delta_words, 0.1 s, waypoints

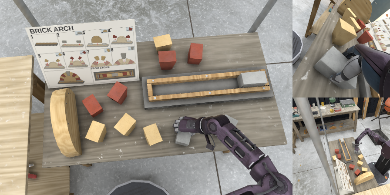R 158 1072 209, 0 100 0, -97 0 22, 49, tips 14 6 106, 17 68 105, 3 68 105, -11 67 102, -23 67 92. Base. Camera 1873, 0 95 32, 100 0 0

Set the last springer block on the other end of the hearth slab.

R up 3 cw 1 close 14t500539491i500477495m501487497r501495499l501496500 B500500500
